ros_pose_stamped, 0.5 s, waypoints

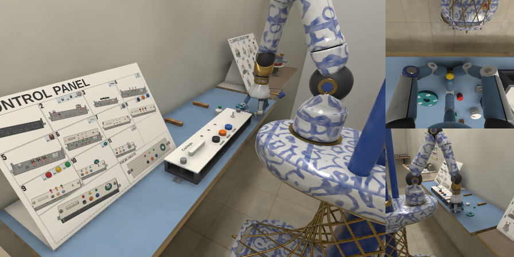R 300 -164 2, 0 0 -100, 50 86 0, 14, tips 0 -15 133, 13 8 133, -13 8 133. Base. Camera 72 783 433, 44 -76 -48, -86 -51 3
pose: {position: {x: 0.2998, y: -0.1645, z: 0.0020}, orientation: {x: 0.260, y: 0.966, z: 0.000, w: 0.000}}
gripper: {position: 0.0144}
thumb: {thumb_x: 0.0000, thumb_y: -0.0149, thumb_z: 0.1330}
index: {index_x: 0.0131, index_y: 0.0076, index_z: 0.1331}
middle: {middle_x: -0.0134, middle_y: 0.0077, middle_z: 0.1330}
base: {forward: 0.0000, left: 0.0000, turn_left: 0.000}

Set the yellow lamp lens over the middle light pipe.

gripper: {position: 0.0000}
thumb: {thumb_x: 0.0000, thumb_y: -0.0097, thumb_z: 0.1292}
index: {index_x: 0.0054, index_y: 0.0028, index_z: 0.1276}
middle: {middle_x: -0.0057, middle_y: 0.0033, middle_z: 0.1274}
base: {forward: 0.0001, left: 0.0000, turn_left: 0.000}
